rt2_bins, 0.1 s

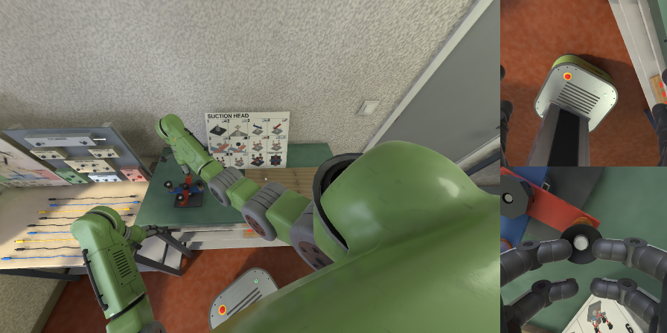R 652 -84 112, 0 0 -100, 100 -4 0, 14, tips 19 -16 130, 18 14 130, -18 13 130, -18 -12 130. L 435 191 70, 0 0 -100, 48 -88 0, 126, tips 18 74 147, 18 -74 147, -18 -74 147, -18 74 147. Base. Head -35 52. Camera 96 -43 746, 51 -36 -79, -57 -82 0

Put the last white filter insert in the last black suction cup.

0 128 128 128 128 128 128 225 128 128 128 128 128 128 128 128 128 128 128 128 128 128 128 128 128 128 0 128 128 128 128 128 128 128 128 128 128 128 128 128 128 128 128 128
